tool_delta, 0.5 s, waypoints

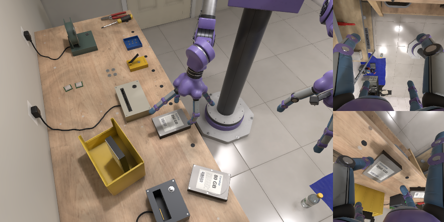R 65 824 592, -19 96 -22, 38 -14 -92, 116, tips 0 -68 179, 144 0 160, 0 68 179, -146 0 157. L 464 610 408, 2 100 0, -94 2 35, 195, tips 0 110 179, 110 0 179, 0 -110 179, -110 0 179. Camera 1787, -1 81 58, 100 1 0

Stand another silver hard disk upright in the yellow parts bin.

R509497530513491496488t500509500i502500498m500491500r500500500 L500500501
